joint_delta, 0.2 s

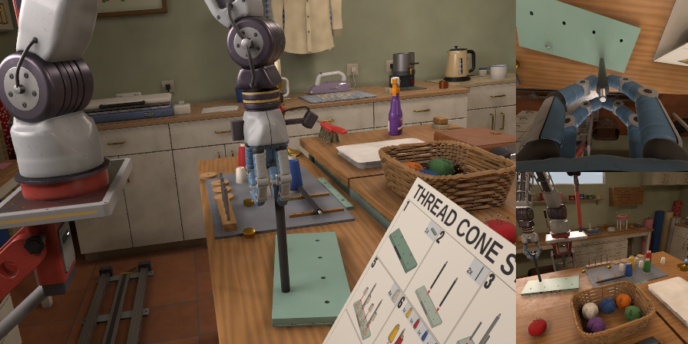R joints 27 25 129 -1 26 59, 589 -190 199, 0 -1 -100, 9 -100 1, 9, tips 19 -12 146, 18 14 146, -18 5 143, -18 -6 143. Torso joints 523. Base. Camera 487 -947 458, 11 96 -27, 99 -14 -8

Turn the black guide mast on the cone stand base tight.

R489496506503499798491t500516492i500472486m500482490r500519490 B500500500
